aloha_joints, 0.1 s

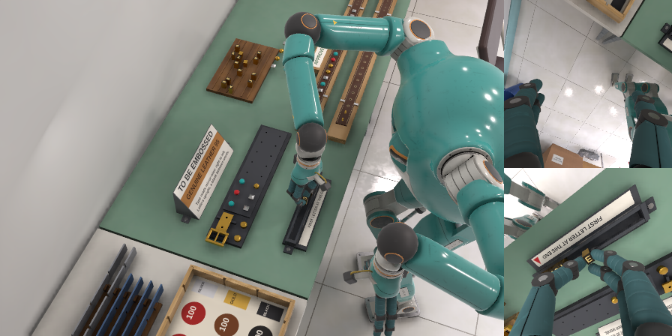R joints 134 28 -94 97 105 -69 60, 417 97 65, 2 4 -100, 83 56 4, 3, tips 0 -11 145, 12 12 147, -12 7 146. L joints -22 95 79 109 -72 115 -66, 330 480 234, 0 0 -100, 0 -100 0, 126, tips 0 75 145, 12 -74 147, -12 -74 147. Torso joints 368. Base. Camera 634 978 1394, -5 -60 -80, -100 9 0
[-0.378, 1.664, 1.372, 1.897, -1.256, 2.009, -1.156, 1.00, 0.000, 0.075, 0.145, 0.012, -0.074, 0.147, -0.012, -0.074, 0.147, 2.345, 0.496, -1.647, 1.699, 1.827, -1.211, 1.041, 0.03, 0.000, -0.011, 0.145, 0.012, 0.012, 0.147, -0.012, 0.007, 0.146, 0.368, 0.000, 0.000, 0.000]

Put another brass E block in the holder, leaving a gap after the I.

[-0.378, 1.664, 1.372, 1.897, -1.256, 2.009, -1.155, 1.00, 0.000, 0.075, 0.145, 0.012, -0.074, 0.147, -0.012, -0.074, 0.147, 2.341, 0.501, -1.649, 1.712, 1.815, -1.198, 1.055, 0.00, 0.000, -0.007, 0.144, 0.012, 0.008, 0.146, -0.012, 0.007, 0.146, 0.368, 0.000, 0.000, 0.000]
